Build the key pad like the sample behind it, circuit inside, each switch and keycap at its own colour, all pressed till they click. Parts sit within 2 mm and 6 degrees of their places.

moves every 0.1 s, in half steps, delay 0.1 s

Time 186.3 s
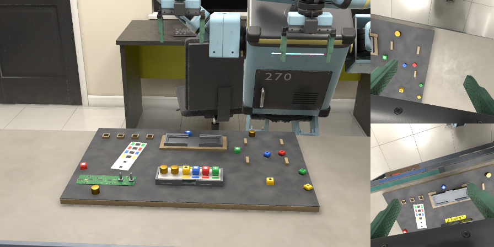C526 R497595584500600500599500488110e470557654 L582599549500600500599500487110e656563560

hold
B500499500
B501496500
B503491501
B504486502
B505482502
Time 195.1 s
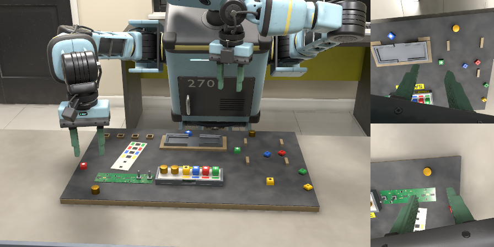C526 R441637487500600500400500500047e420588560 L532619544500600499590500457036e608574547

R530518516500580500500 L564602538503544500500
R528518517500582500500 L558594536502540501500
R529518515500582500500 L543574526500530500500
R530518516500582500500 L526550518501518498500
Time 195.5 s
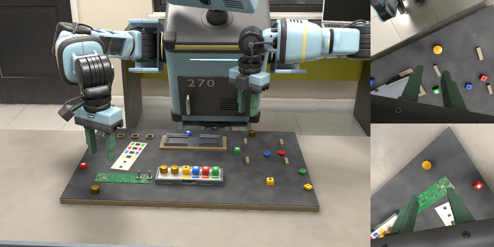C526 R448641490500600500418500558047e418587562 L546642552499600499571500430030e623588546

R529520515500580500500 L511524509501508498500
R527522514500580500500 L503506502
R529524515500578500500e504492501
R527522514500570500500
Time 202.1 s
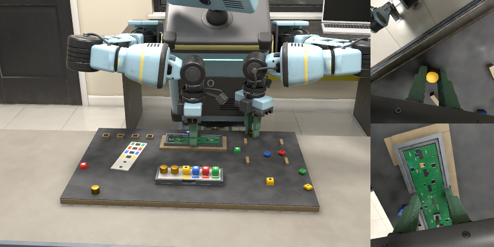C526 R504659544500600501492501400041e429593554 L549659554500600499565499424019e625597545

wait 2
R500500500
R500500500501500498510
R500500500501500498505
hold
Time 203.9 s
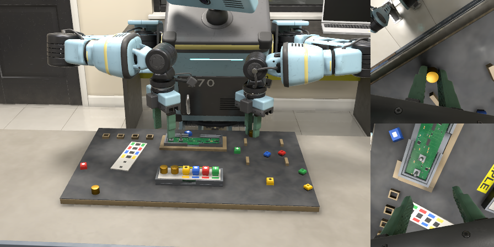C526 R481647535500600500560500420066e412593564 L549659554500600499565499424019e625597545

R411506467499420502500
R420510469499428502500
R441510478500446500500
R463510486500466500500
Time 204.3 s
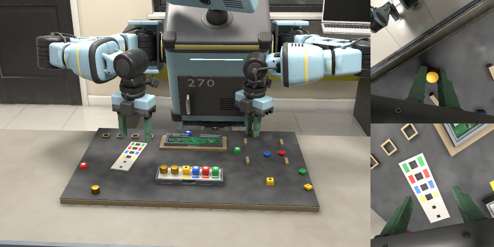C526 R462649528500600500593500463066e402597573 L549659554500600499565499424019e625597545

R482506493499484502500
hold
hold
R500520500502498501500
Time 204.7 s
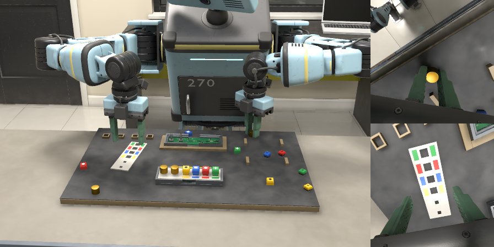C526 R459650527500600500597500474066e399599575 L549659554500600499565499424019e625597545

R500538500
R501544498500498500500
R501538498e497510500
R500530500e500504500
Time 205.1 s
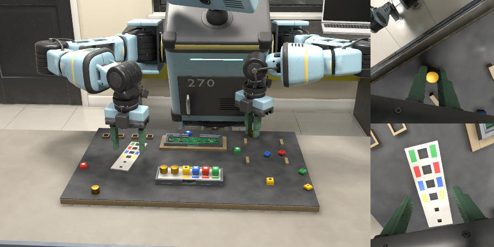C526 R459657527500600500597501476066e400602575 L549659554500600499565499424019e625597545

R500516500
R500508500
R500506500
hold
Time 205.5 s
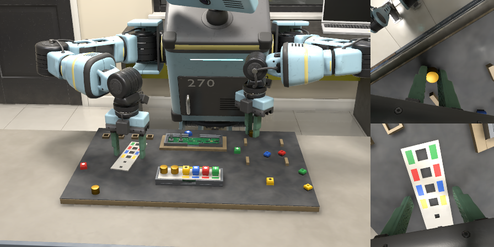C526 R459661527500600500597500476066e399603575 L549659554500600499565499424019e625597545

hold
R500502500500500500474
hold
hold
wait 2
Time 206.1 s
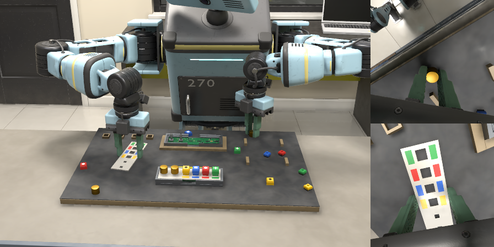C526 R459661527500600500597500476049e399603575 L549659554500600499565499424019e625597545

hold
R497490500
R497472500
R507452501500506500500
R520440503500516500500
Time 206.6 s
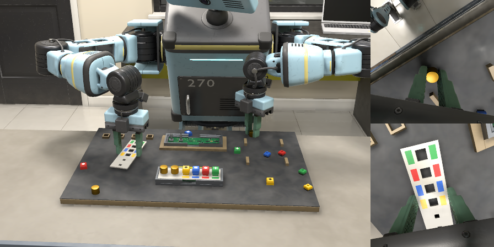C526 R459658527500600500597500476049e399602575 L549659554500600499565499424019e625597545

R541446510500534500500
R565468518500556500500
R582486522500572500500e543474462
R589494523500580500500e551472459
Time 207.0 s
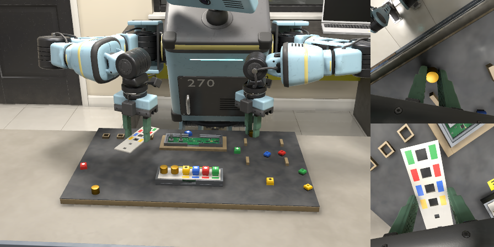C526 R468648529500600500587500451049e404597571 L549659554500600499565499424019e625597545

R594498523500582497500e556476458
R594500523500582497500
R591502524500582500500
R587506523500578500500
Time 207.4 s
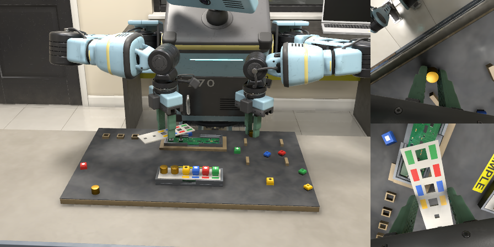C526 R488647534500600500543500410049e416591562 L549659554500600499565499424019e625597545

R572508519498564499500
R548510513498544499500
R526508506501526498500
R509504502
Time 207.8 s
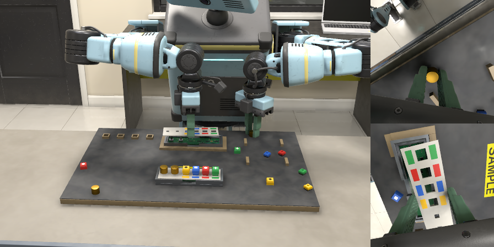C526 R503649538500600500497500400049e428589555 L549659554500600499565499424019e625597545

hold
hold
R501502508e500490503
R502504520e500490503
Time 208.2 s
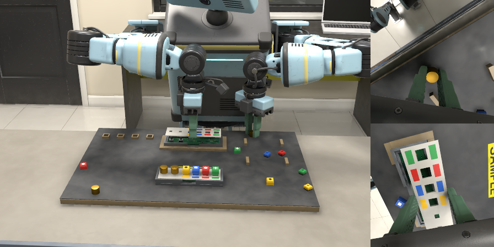C526 R504649539500600501493501400049e429589555 L549659554500600499565499424019e625597545

R503504525
R503504522500502500500
R500510513
R500516503
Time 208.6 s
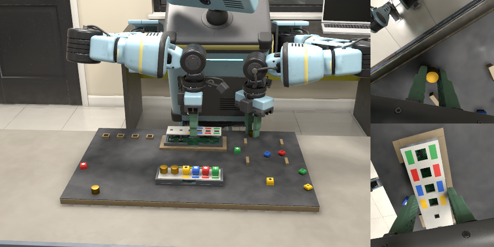C526 R505650543500600501492501400049e429588555 L549659554500600499565499424019e625597545

R500516500
R500514500
R500516500
R500518500
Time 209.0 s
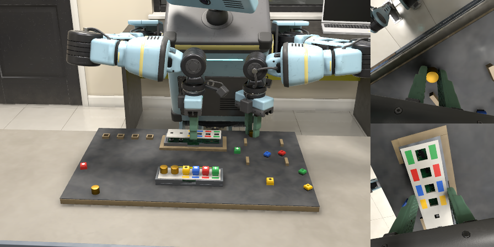C526 R505653544500600501492501400049e429590555 L549659554500600499565499424019e625597545

R500514500
R500512500
R500512500
R500514500
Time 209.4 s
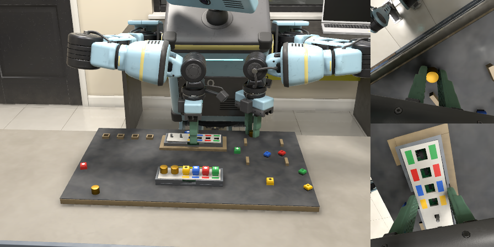C526 R505657544500600501492501400049e429592554 L549659554500600499565499424019e625597545

R500514500
hold
hold
R502504501
R502500501500500500510
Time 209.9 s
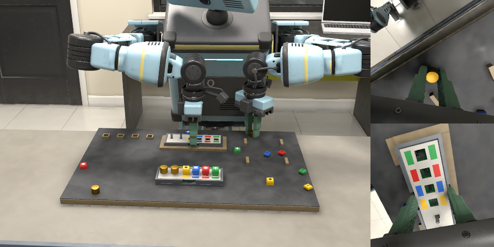C526 R505658544500600501492501400049e429592554 L549659554500600499565499424019e625597545

R502500501500500500508
hold
hold
R501498498
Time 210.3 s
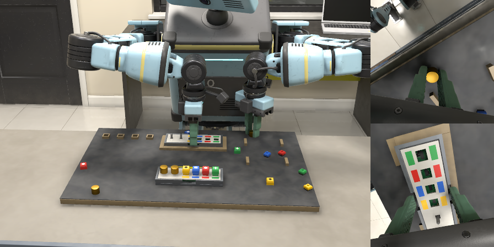C526 R505658544500600500492500400057e429592554 L549659554500600499565499424019e625597545

R501488498
R500478500
R500484500
R500496500500500500473
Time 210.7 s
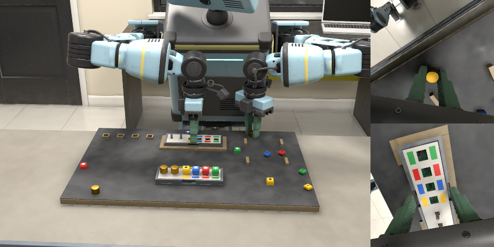C526 R505655544500600500492500400057e429591554 L549659554500600499565499424019e625597545

R500502500
R500504500
R500508500
R500512500
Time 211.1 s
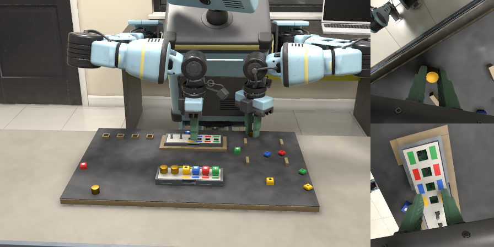C526 R505655544500600500492500400030e429591554 L549659554500600499565499424019e625597545

R500516500
R500520500
R500526500
R500534500
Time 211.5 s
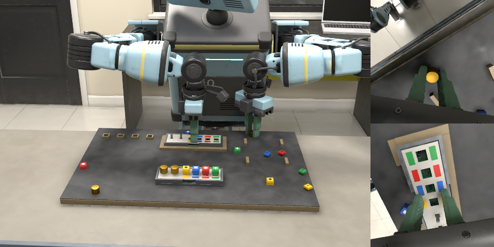C526 R505657544500600500492500400030e429592554 L549659554500600499565499424019e625597545

hold
hold
R500498500e499494502 L500480497
R497464498e499476507 L497456498500502500500
R489452488e490472513 L482430496500506500500
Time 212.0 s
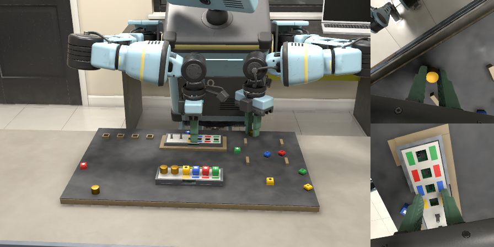C526 R505656544500600501492501400030e429592554 L549657554500600499565499424019e625596545

R473464476 L463418496500514500500
R449480452 L430442488500526500500
R428490430 L401476483500538500500e401484470
R417494418 L381494479500544500500e384496469
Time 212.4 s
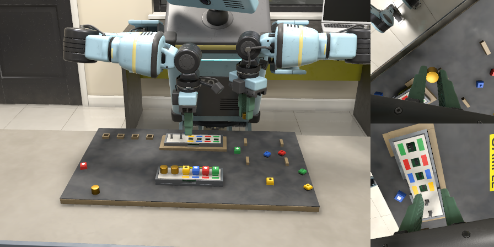C526 R499649538500600500492500400030e425589557 L541642553500600499556499417019e617588544

R412496415 L375496480499546502500e378504477
R412498415500502500500 L374500482499546502500e378506487
R411498416 L375504480499546502500e380508497
R409500415 L379506478499546502500e387514504
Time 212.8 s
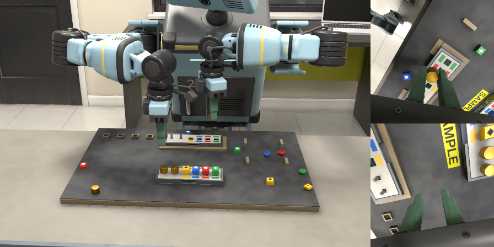C526 R480648519500600501492501400030e416592562 L514641549500600500525500403019e591588539

R410502413 L391508480499542502500e394518511
R410504413 L420512485499530502500e424514511
R413504413 L449512490499518502500
R418506417 L477508494499510502500
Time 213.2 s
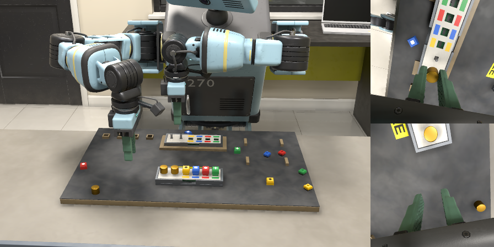C526 R460648500501600501491501400030e415594562 L491642545500600500495500400019e568591540

R426508426
R447508445
R467508464
R487504482
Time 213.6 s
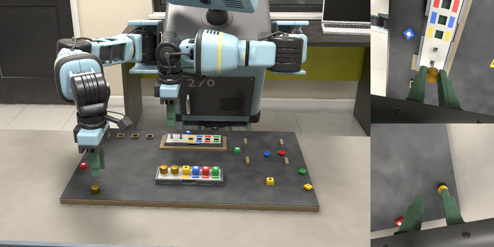C526 R444649484500600501491501400030e421597558 L488643544499600499491499400019e566592541

R497502495
hold
hold
hold
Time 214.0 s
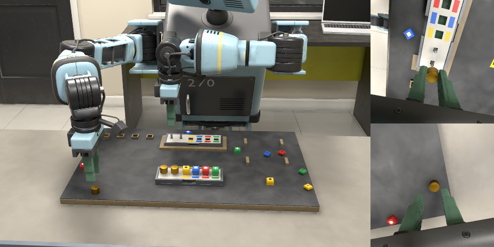C526 R442650482500600500491500400030e422598557 L488643545499600499491499400019e566592541

hold
R501500498
hold
R503500500
hold
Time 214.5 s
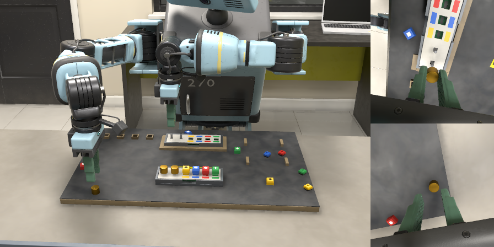C526 R442650482500600500491500400030e422598556 L488643545499600499491499400019e566592541

hold
R501504498 L498512499500498500500
R502510497500498500500 L497524498501496498500
R504512495 L497528500
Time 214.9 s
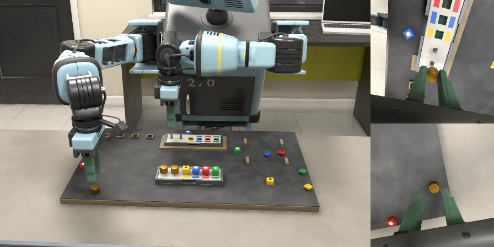C526 R443651482500600500492500400030e423598556 L488645544499600500492499400019e566592541

R502512494 L499526502
R502520497 L500520500
R501528498 L501514498
R500532500 L500510500
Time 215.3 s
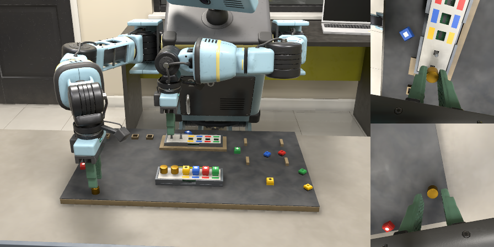C526 R443654481500600500492500400030e424600555 L488650544500600500493500400019e565596541

R499528502 L500508500
R499520502 L500506500
R498512499
R498506499
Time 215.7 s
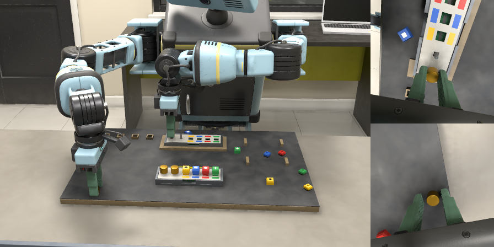C526 R443660481500600500492500400030e423602555 L488652544500600500493500400019e565597540

R500502500
hold
R500500500
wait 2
R500500500500498500480 L500506500
L500512500
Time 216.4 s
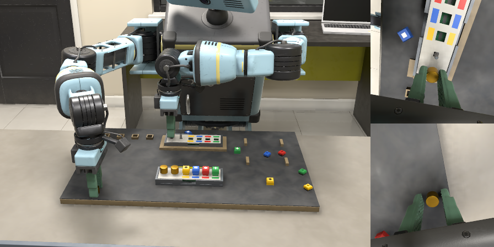C526 R443660481500600500493500400030e423603555 L488652544500600500493500400019e565597540

hold
L500502500500500500510
L500502500500500500507
L500498500
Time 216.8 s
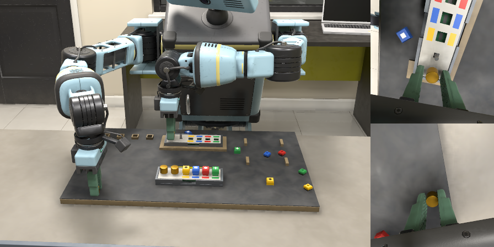C526 R443660481500600500493500400019e423603555 L488653544500600500493500400028e565598540

L500478500
L500462500
L500472500
L501492498500500500474
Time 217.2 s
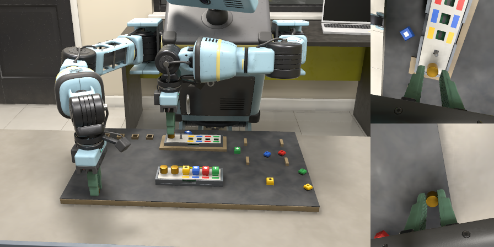C526 R443660481500600500493500400019e423603555 L488648544500600500493500400026e565596540

hold
L500504500
L500508500e502494501
L500512500e500500500
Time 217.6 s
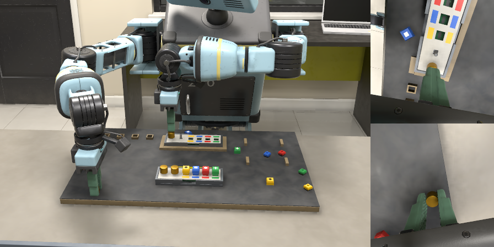C526 R443660481500600500493500400019e423603555 L488649544500600500493500400000e565595540

L500516500e501508498
L499518502
L499524502
L499532502
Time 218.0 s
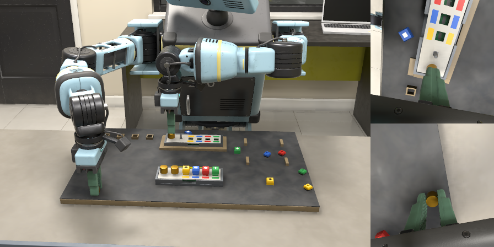C526 R443660481500600500493500400019e423603555 L488650544499600500493499400000e565595540

L500534500
R500502497
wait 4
R497502498
R495502496
hold
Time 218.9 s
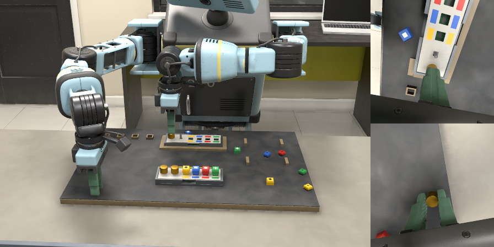C526 R443660481500600500493500400019e423603555 L488650544499600499493499400000e565596540

hold
hold
R500482497 L514514496501504498530
R501456498 L533496491501510498500
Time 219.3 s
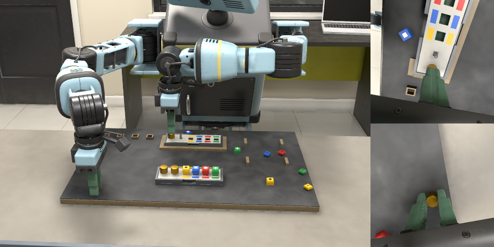C526 R443660481500600500493500400019e423603555 L488650544499600499492499400000e565596540

R510430510 L568490482501516498500
R524420527e489452514 L593486477500524500500e589490484
R543444549 L605488474500528500500
R558476569 L606490472500530500500
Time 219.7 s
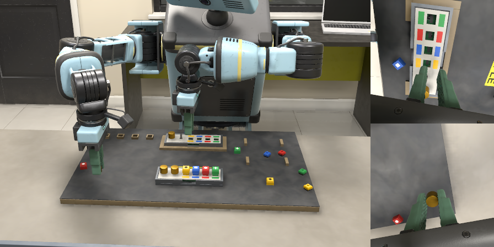C526 R447645485500600499493499400019e422596557 L504648540499600499478499403025e578595538

R568494582 L608496471500530500500
R574496587 L610496470500530500500e609504510
R577498589 L612496472501530498500e606502518
R577498589 L609496472500530497500
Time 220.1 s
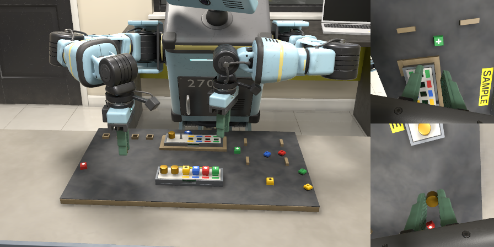C526 R461643503500600500493500400019e414593563 L528647534499600500456499410030e603596538

R576500588 L608500471498530499500
R574502590e504486501 L608502471500530500500
R577502589e510482497 L606504472501528498500
R577504589 L597506475501526498500
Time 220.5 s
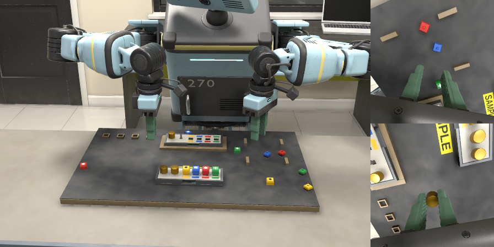C526 R478643523500600500493500400019e413590565 L552647527499600499437499423030e625599545

R574508584 L569508481500520500500
R566508575 L543506488498512499500
R549508557 L519504495
R530508536
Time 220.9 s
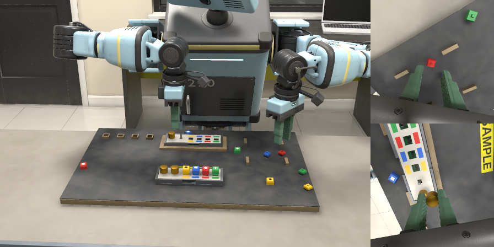C526 R493644541500600500493500400019e418587562 L566648524499600499427499431030e637601552

R513506516
hold
hold
R500500500
hold
